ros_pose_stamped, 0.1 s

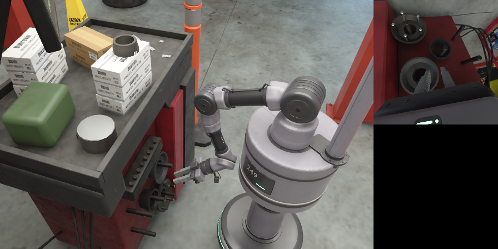R 293 -330 518, 67 -52 -54, 63 77 4, 32. Camera 753 394 1686, -42 -59 -69, -82 57 1
pose: {position: {x: 0.2933, y: -0.3304, z: 0.5181}, orientation: {x: 0.303, y: 0.823, z: -0.144, w: 0.458}}
gripper: {position: 0.0315}

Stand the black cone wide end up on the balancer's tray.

pose: {position: {x: 0.2933, y: -0.3304, z: 0.4988}, orientation: {x: 0.303, y: 0.823, z: -0.144, w: 0.458}}
